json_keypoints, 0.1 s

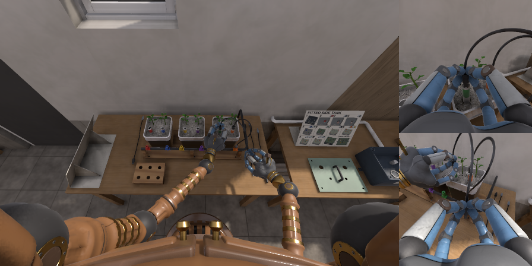R 525 -286 238, 83 42 -36, 9 -75 -66, 6, tips 0 -9 177, 13 4 178, 4 17 176, -13 -2 174. L 699 -133 264, 94 -35 2, -26 -68 69, 15, tips 0 13 178, 13 -2 179, 2 -22 177, -22 3 177. Base. Head 0 57. Camera 103 -2 1116, 54 0 -84, 0 -100 0
{"right": {"points": [425.0, -336.5, 280.8, 523.7, -276.1, 246.3, 526.1, -295.9, 228.8], "thumb": [0.0, -9.3, 177.2], "index": [13.2, 3.7, 177.8], "middle": [4.0, 16.8, 175.8], "ring": [-13.0, -2.3, 174.3]}, "left": {"points": [586.8, -91.5, 262.2, 694.7, -144.8, 276.5, 704.0, -121.1, 252.5], "thumb": [0.0, 12.5, 178.4], "index": [13.1, -1.8, 178.7], "middle": [1.6, -22.0, 177.2], "ring": [-21.5, 2.9, 176.7]}, "base": [0.0, 0.0, 0.000], "head": [0.000, 0.999]}

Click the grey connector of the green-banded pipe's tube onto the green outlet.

{"right": {"points": [425.0, -336.5, 280.9, 524.0, -278.4, 244.3, 525.8, -293.6, 230.9], "thumb": [0.0, 15.6, 159.4], "index": [-23.9, 0.3, 148.7], "middle": [0.3, -16.1, 151.9], "ring": [15.8, 0.2, 152.1]}, "left": {"points": [586.8, -92.0, 251.2, 696.7, -140.3, 260.0, 702.0, -126.6, 246.2], "thumb": [0.0, 1.2, 171.7], "index": [-5.7, 0.3, 167.5], "middle": [-0.4, -7.4, 169.5], "ring": [-7.3, 0.4, 169.2]}, "base": [0.0, 0.1, 0.000]}
